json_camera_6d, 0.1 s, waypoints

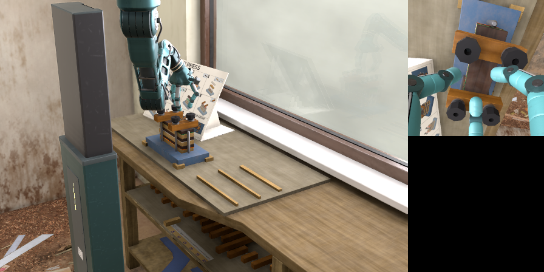R -89 -125 2197, 1 93 37, -97 10 -22, 44, tips 0 -30 152, 26 15 153, -26 15 153. Base. Camera 926, 0 -93 -37
{"arm": {"position": [-0.089, -0.125, 2.197], "rotation": [0.242, 0.358, -0.902, -0.970, 0.095, -0.222], "gripper": 0.044, "thumb": [0.000, -0.030, 0.152], "index": [0.026, 0.015, 0.153], "middle": [-0.026, 0.015, 0.153]}, "base": [0.000, 0.000, 0.000]}

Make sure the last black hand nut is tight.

{"arm": {"position": [-0.120, -0.131, 2.213], "rotation": [0.522, 0.318, -0.792, -0.853, 0.203, -0.481], "gripper": 0.045, "thumb": [0.000, -0.031, 0.152], "index": [0.026, 0.015, 0.152], "middle": [-0.027, 0.016, 0.153]}, "base": [0.000, 0.000, -0.001]}
